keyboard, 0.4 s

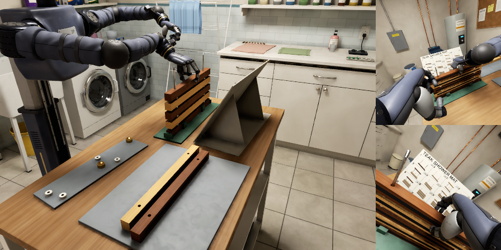R 6 358 1122, 24 96 -13, 86 -27 -43, 41, tips 15 19 124, 24 74 125, 6 74 125, -9 40 63, -21 38 57. L -90 247 1366, -4 85 -52, -84 26 48, 18, tips 16 -23 106, 17 -71 108, 7 -43 74, -10 -40 66, -21 -40 59. Base. Camera 550, -1 46 89, 100 1 0

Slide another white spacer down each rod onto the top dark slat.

R> r29 x1 ring -1 0 2 little 0 0 1
